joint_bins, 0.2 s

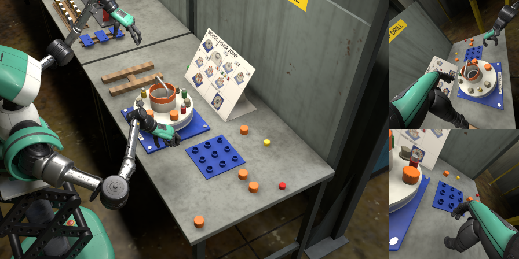R joints 71 50 -64 112 41 -91 72, 542 -193 952, 1 0 -100, 95 -33 1, 51, tips 15 13 124, 24 80 125, 7 80 125, -10 40 66, -21 39 59. L joints 90 32 -25 69 72 -109 -24, 577 250 1210, 0 1 -100, -65 76 1, 96, tips 15 12 123, 23 -106 124, 7 -106 125, -10 -40 66, -22 -39 60. Torso joints 249. Base. Camera 60 -1308 2220, 35 63 -70, 87 -49 -1

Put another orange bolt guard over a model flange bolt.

117 159 134 132 137 154 110 136 128 128 128 128 128 128 128 128 128 128 128 128 128 128 128 128 128 128 128 128 128 128 255 128 128 128 128 128 128 128 128 128 128 128 128 128 128 128 128 128 128 128
